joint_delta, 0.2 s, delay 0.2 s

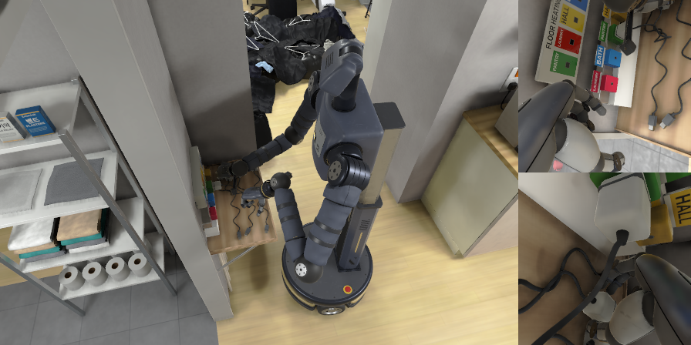R joints 16 11 -36 85 -26 -86 41, 509 -206 25, -15 -45 -88, 96 -27 -3, 42, tips 15 18 125, 23 76 125, 6 76 125, -10 40 66, -21 39 60. L joints 30 40 -63 139 9 -91 28, 392 114 205, 23 29 -93, -79 61 0, 36, tips 15 -13 125, 15 -82 125, 6 -44 74, -10 -40 66, -22 -39 60. Torso joints 846. Base. Camera 331 887 1385, 1 -63 -78, -100 5 -6

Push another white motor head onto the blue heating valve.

R499499500494499507504501t500501500i500499501m500499500l500500500 L500500500500500500500482t500489500i500512500m500500500r500500500l500500500 B500500500
